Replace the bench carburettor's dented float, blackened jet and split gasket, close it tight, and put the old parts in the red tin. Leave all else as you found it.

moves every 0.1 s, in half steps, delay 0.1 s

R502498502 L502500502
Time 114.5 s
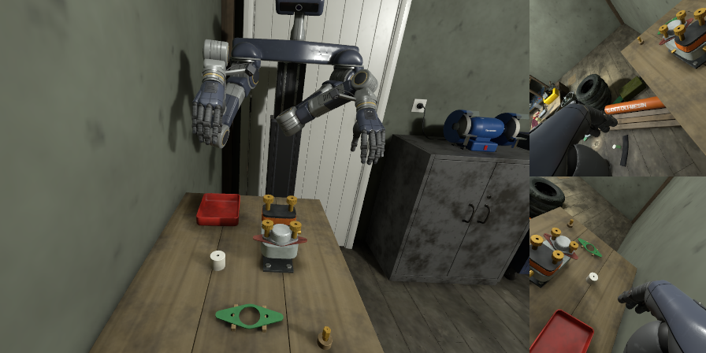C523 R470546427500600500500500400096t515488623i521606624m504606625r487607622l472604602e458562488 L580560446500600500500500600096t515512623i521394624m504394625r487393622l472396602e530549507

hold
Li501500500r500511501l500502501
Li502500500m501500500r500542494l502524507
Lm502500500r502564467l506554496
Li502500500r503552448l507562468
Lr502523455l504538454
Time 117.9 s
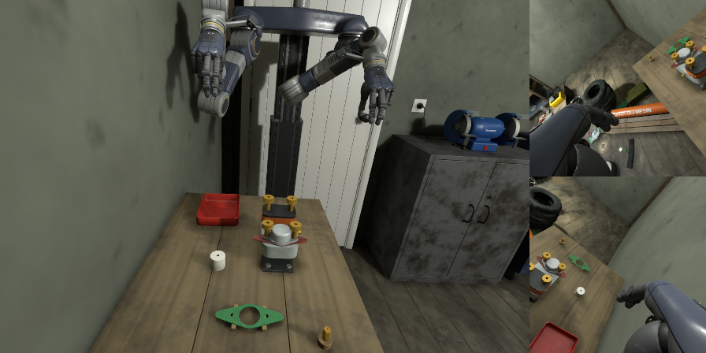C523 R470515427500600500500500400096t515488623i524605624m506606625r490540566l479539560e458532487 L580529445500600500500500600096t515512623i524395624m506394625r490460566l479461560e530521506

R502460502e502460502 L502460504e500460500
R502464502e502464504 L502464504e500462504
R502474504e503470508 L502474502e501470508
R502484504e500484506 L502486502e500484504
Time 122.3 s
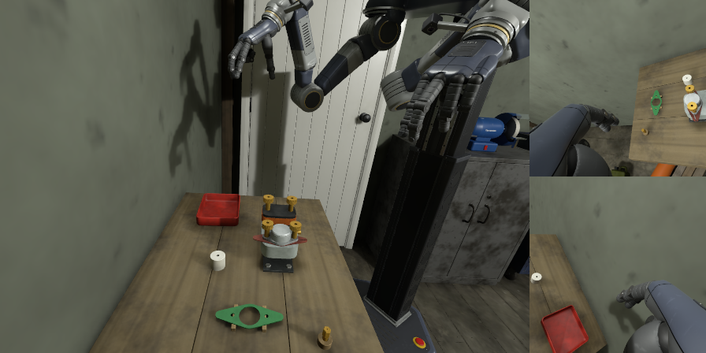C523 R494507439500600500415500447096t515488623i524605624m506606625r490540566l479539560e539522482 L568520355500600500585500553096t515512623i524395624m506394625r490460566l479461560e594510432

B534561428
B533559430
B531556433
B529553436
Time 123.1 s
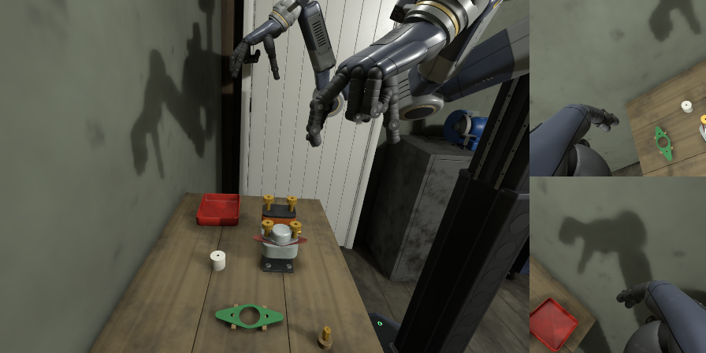C523 R495507442501600500401501484096t515488623i524605624m506606625r490540566l479539560e554522464 L531520336500600500599500516096t515512623i524395624m506394625r490460566l479461560e585510397

B516531464
B513525471
B510519477
B506513485
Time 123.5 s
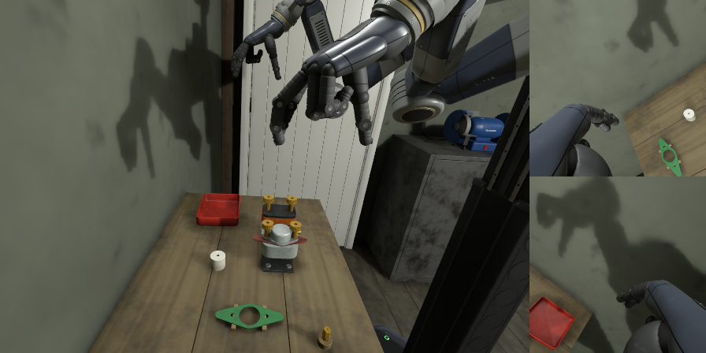C523 R496506443500600500400500495096t515488623i524605624m506606625r490540566l479539560e556522458 L520520334500600500600500505096t515512623i524395624m506394625r490460566l479461560e580510388

B503507493
hold
hold
hold
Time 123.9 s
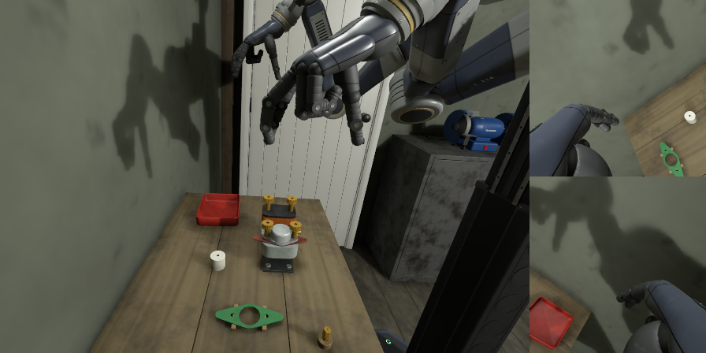C523 R496506443500600500400500497096t515488623i524605624m506606625r490540566l479539560e557522457 L518520334500600500600500503096t515512623i524395624m506394625r490460566l479461560e578510386

hold
hold
hold
hold
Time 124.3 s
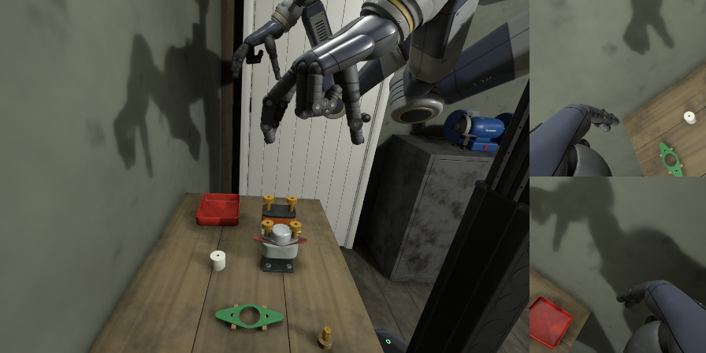C523 R496507444501600500400501497096t515488623i524605624m506606625r490540566l479539560e557522457 L518520334500600500600500503096t515512623i524395624m506394625r490460566l479461560e578510386

hold
hold
hold
L500498498
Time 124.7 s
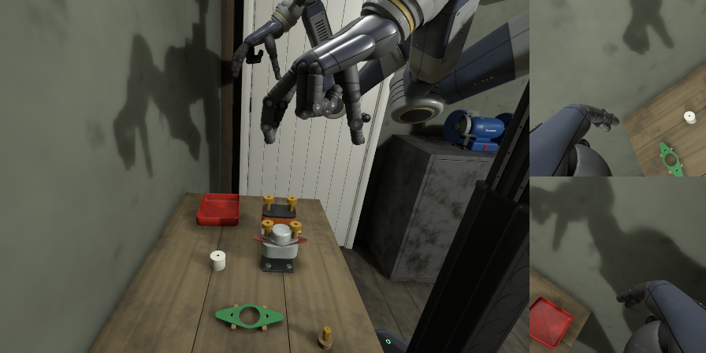C523 R496506444500600500400500497096t515488623i524605624m506606625r490540566l479539560e557522457 L518520334500600500600500503096t515512623i524395624m506394625r490460566l479461560e578510386

L496494494498502504500
L489488487495504510500e493516483
L480480482491506515500e487530469
L474474480490510519500e482538457
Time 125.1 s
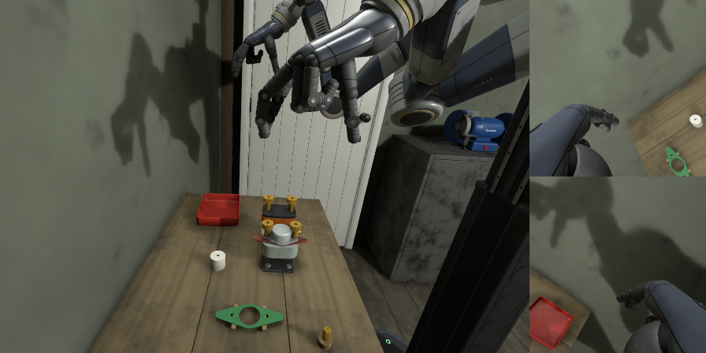C523 R496507444500600500400500497096t515488623i524605624m506606625r490540566l479539560e557522457 L516518332495600497600505501096t515512623i524395624m506394625r490460566l479461560e578511384

L468470481488516523500e484544447
L469470484484520523500e487550437
L471474490482526524500e492554428
L478482500480532522500e501558420
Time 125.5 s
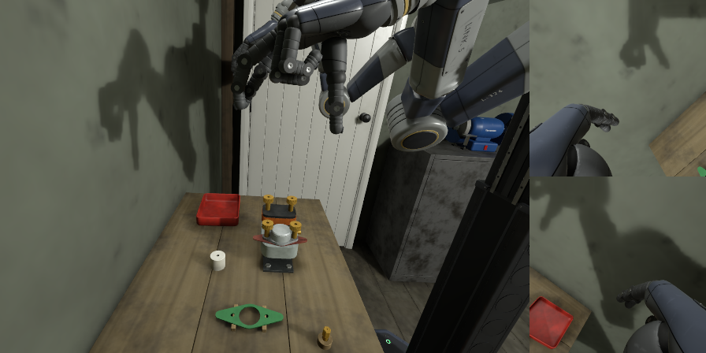C523 R496507443500600500400500497096t515488623i524605624m506606625r490540566l479539560e557522457 L508512329478597488597520487096t515512623i524395624m506394625r490460566l479461560e574520373

L487496511479538516500e511558413
L497518516481540510500e525558408
L509544507486538503500e541556408
L520564494490532497500e555550415
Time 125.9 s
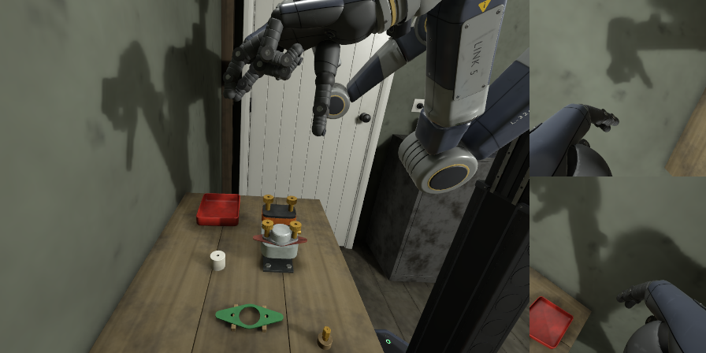C523 R496507443500600500400500497096t515488623i524605624m506606625r490540566l479539560e557522457 L505513331465592481587525457096t515512623i524395624m506394625r490460566l479461560e577533354

L529578488495526492500e566544424
L539584491503524490500e575536438
L548582498509522487500e580526449
L557576507513520487500e581518463
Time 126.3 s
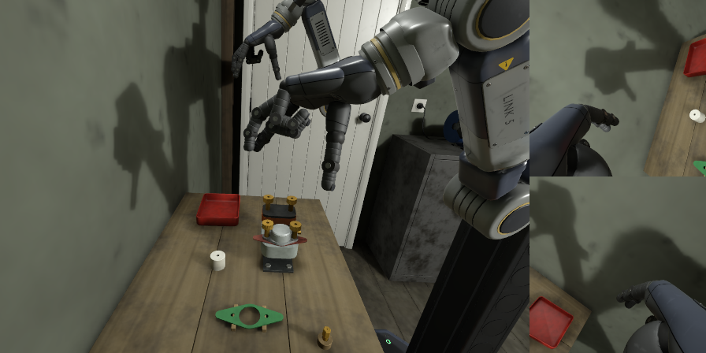C523 R496506443501600500400501497096t515488623i524605624m506606625r490540566l479539560e557522457 L511531329467594487578518440096t515512623i524395624m506394625r490460566l479461560e591543338

L559570515517516487500e580512475
L558560519519514488500e573506486
L554548522521510490500
L548538522521508490500
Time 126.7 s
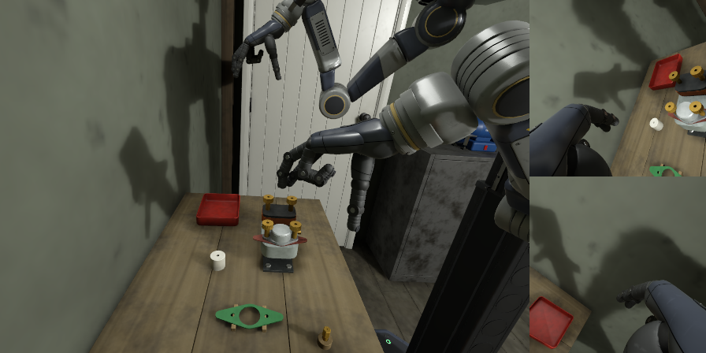C523 R496506443501600500400501497096t515488623i524605624m506606625r490540566l479539560e557522457 L524545334476597503572520433096t515512623i524395624m506394625r490460566l479461560e609546332

L542528521519506492500
L531518516516504495500
L521510510510502497500
L510506505506500498500
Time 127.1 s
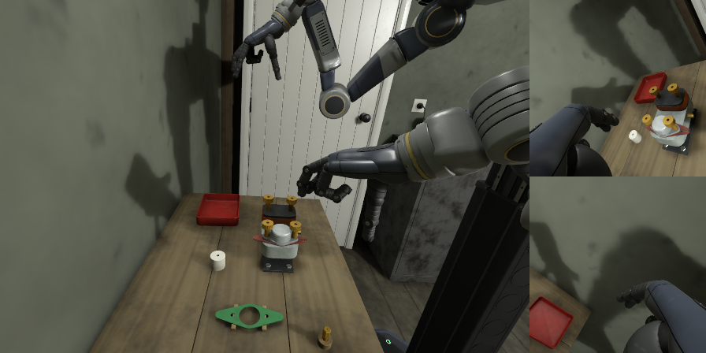C523 R496506443500600500400500497096t515488623i524605624m506606625r490540566l479539560e557522457 L532551338481597516570525433096t515512623i524395624m506394625r490460566l479461560e620545333

hold
hold
L502498500
hold
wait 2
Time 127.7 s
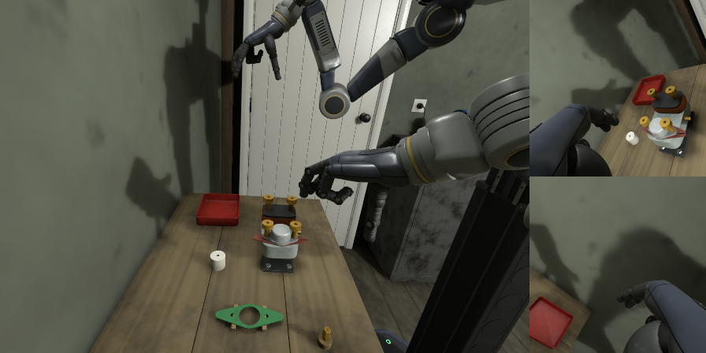C523 R496506443500600500400500497096t515488623i524605624m506606625r490540566l479539560e557522457 L533551339481597518571526434096t515512623i524395624m506394625r490460566l479461560e622545333

L504498500
L506498500
hold
hold
hold
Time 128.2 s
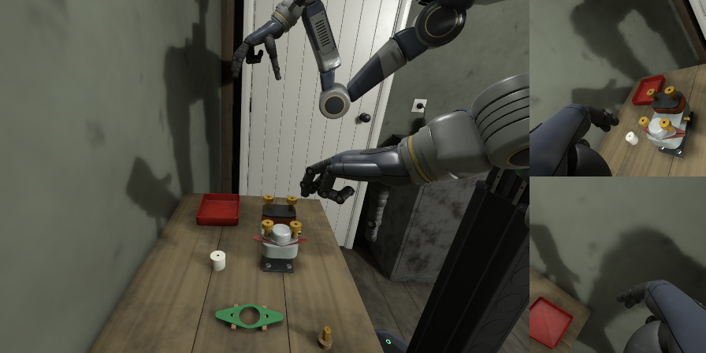C523 R496506443500600500400500497096t515488623i524605624m506606625r490540566l479539560e557522457 L533551339481597518571526434096t515512623i524395624m506394625r490460566l479461560e622545333

R515516493500492504500t500506501i500490501m500493500
R531536483500482506500t500512501i500485501m500488500
R550558474499470510500t500512501i500486500m500488500
R564574467497462512500t500513500i500489500m500488500
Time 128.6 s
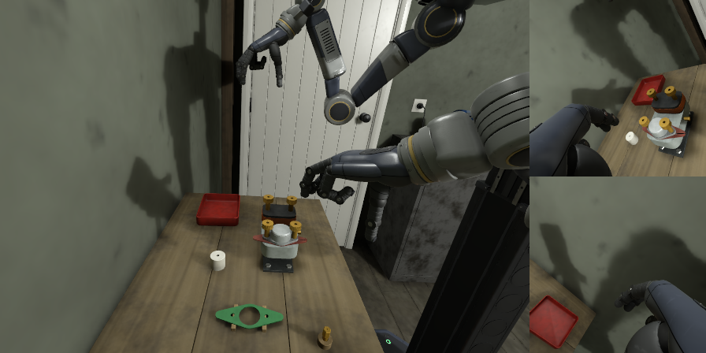C523 R500512441497600500401497487084t515496624i524593626m506598625r490540566l479539560e561526456 L533551339481597518571526434096t515512623i524395624m506394625r490460566l479461560e622545333

R571584464495458514500t500512500i500488500m500488500
R573588462495454514500t500513500i500487500m500488500
R573590462495454514500t500513500i500488500m500488500
R571590462493454513500t500511500i500488500m500488500
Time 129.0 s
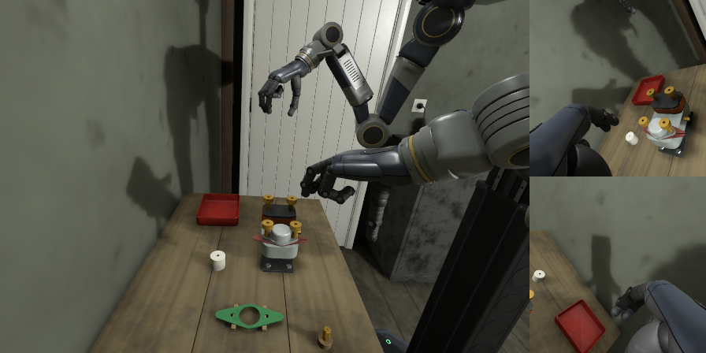C523 R515531433487599494411486456054t515511624i524578625m506583625r490540566l479539560e587542448 L533551339481597518571526434096t515512623i524395624m506394625r490460566l479461560e622545333

R567584466491458511500t500510500i500495500m500488500
R560576471493462509500t500508500i500495500m500495500
R544556478495472506500t500502500i500498500m500495500
R529536486496482504500t500503500
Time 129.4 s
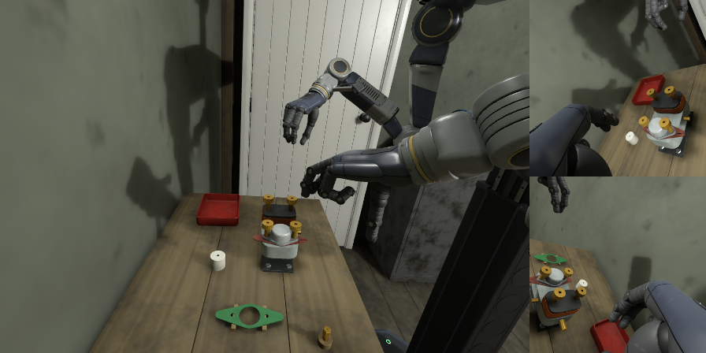C523 R528548425483597483429476433032t515523624i524570625m506571625r490540566l479539560e612546434 L533551339481597518571526434096t515512623i524395624m506394625r490460566l479461560e622545333

R514518495498492502500t501508498i500495499m500494498r500501499l500500499
Rt500502500i501500500m500499500r500501500l501500500
R502498500i500501500
hold
hold
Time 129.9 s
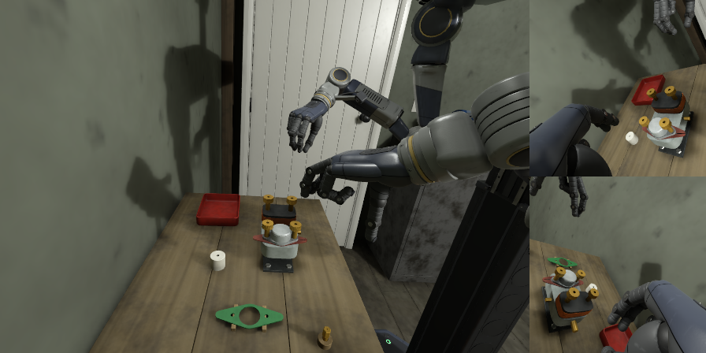C523 R530551424482597481433474430027t515526624i524568625m506568625r490541566l479539560e617545430 L533551339481597518571526434096t515512623i524395624m506394625r490460566l479461560e622545333

hold
R504498500
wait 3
R501496518500492500500 L497504510498520498500t500492501i500511501m500508500
R499494538498486502500 L492510523496544498500t500488501i500515501m500512500
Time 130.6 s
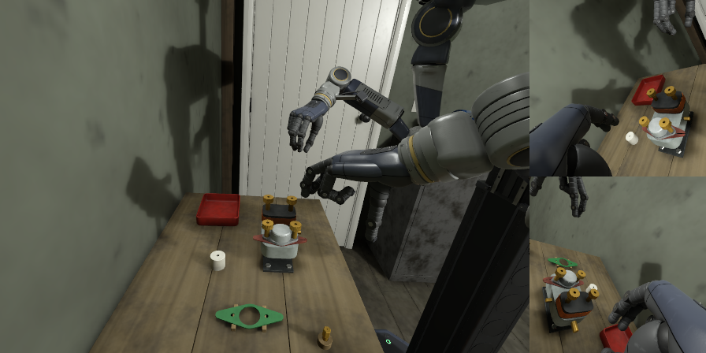C523 R531551424482597481433474430028t515525624i524569625m506568625r490541566l479539560e617545430 L533551339481597518571526434096t515512623i524395624m506394625r490460566l479461560e622545333

R493494561496478502500 L485516535492566497500t500488501i500513500m500512500
R492494573496474502500 L483520543490582495500t500488500i500511500m500512500e392496483
R494494573496474502500 L482522550490590495500t500487500i500512500m500512500
R497496560496478502500 L484522547488590499500t500487500i500513500m500512500
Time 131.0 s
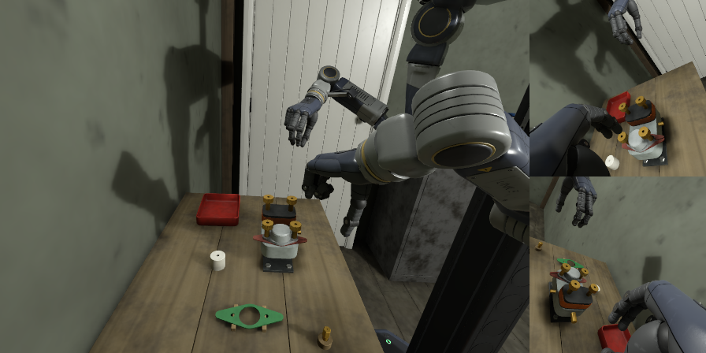C523 R529550436483596477445471421028t515525624i524569625m506568625r490541566l479539560e606546438 L531555346493598519533520408074t515499624i524411625m506408625r490460566l479461560e603545331

R501504536498486502500 L490516545490580501500t500488500i500512500m500512500e418478483
R503512516 L493514537492568503500t500489500i500512500m500512500e433478463
R504516504500498500500 L493516533492564503500t500490500i500505500m500512500e436472455
L491520537492572505500t500492500i500504500m500505500e422460458
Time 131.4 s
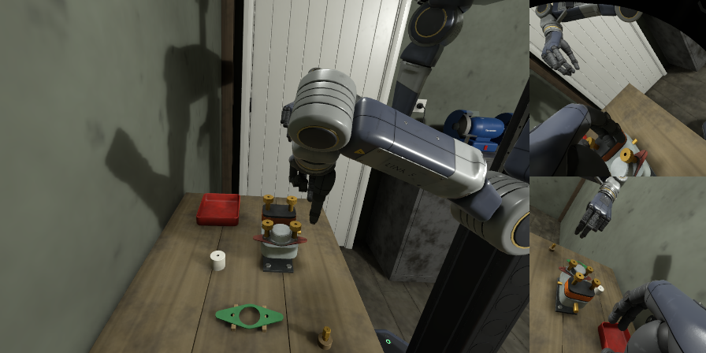C523 R528551445485595473455469416028t515525624i524569625m506568625r490541566l479539560e600545443 L527559356503599512474512404044t515483624i524427625m506423625r490460566l479461560e585541325

L488522547492584505500t500498500i500502500m500504500e410446473
L486524549493590507500i500501500m500501500e405438496
L488524549493588509500t501492498i499505499m500506498r500500499l500500499e415438515
L493528539497570508500t500498500i500501500m500501500r499500500l500500499e437450517
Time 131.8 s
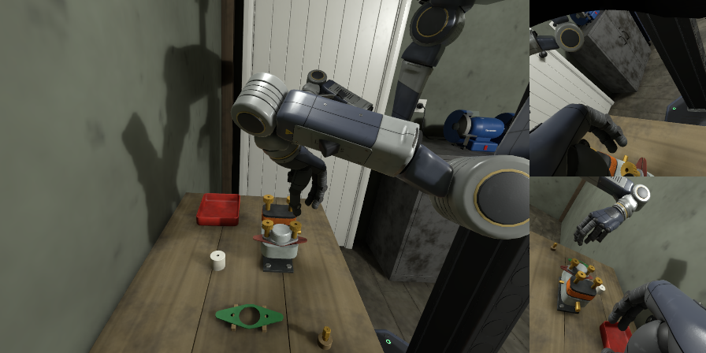C523 R528552444485595473455469416028t515525624i524569625m506568625r490541566l479539560e600545443 L524564365504600503423505437032t515478624i524431625m506430625r490460566l479461560e566530320

L496534526498546506500t500492498i500504499m500504499r500500499e461466517
L501536510500522504500t499502501i500498501m500498501r500500501l500500501e483484513
L502532500i500498500e498498506
R502500498 L504520498
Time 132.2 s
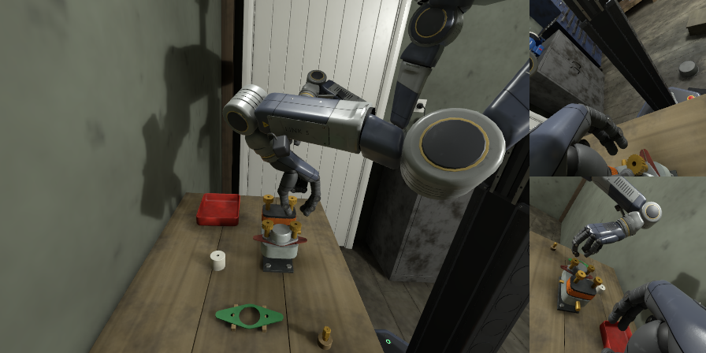C523 R529552445485595473455469416028t515525624i524569625m506568625r490541566l479539560e600545443 L522571371500600499405500470023t515472623i524434625m506433625r490460566l479461559e557522323

L502506498500500500500
hold
L502498500
L504500500
